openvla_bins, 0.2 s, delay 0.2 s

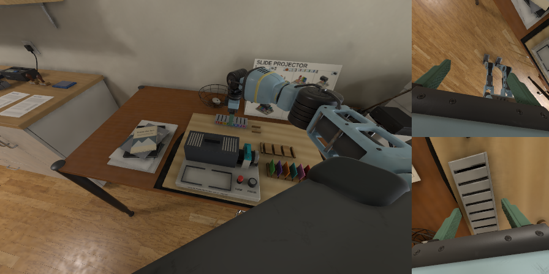R 137 -105 731, 1 68 73, -23 71 -66, 79. L -396 37 129, 0 68 74, 91 -30 28, 110. Base. Head -24 47. Camera 521, 0 -68 -73

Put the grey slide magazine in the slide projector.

128 130 130 128 128 128 182 128 128 128 128 128 128 255 128 128 128 128 128
